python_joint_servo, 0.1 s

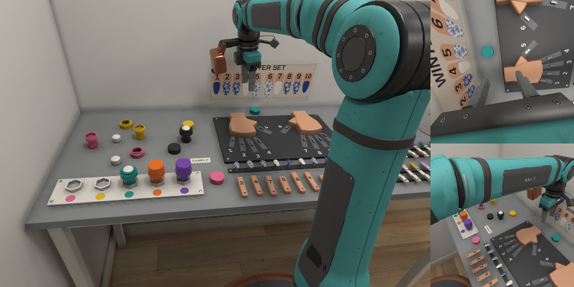R joints -18 4 97 -7 79 -90, 673 169 147, 4 -11 -99, -94 -33 0, 57. Camera -226 234 527, 81 3 -59, 8 -100 5
arm.servo_j([-0.312, 0.065, 1.695, -0.122, 1.377, -1.570])
arm.gripper.move(0.057)

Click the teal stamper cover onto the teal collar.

arm.servo_j([-0.236, 0.116, 1.738, -0.131, 1.201, -2.128])
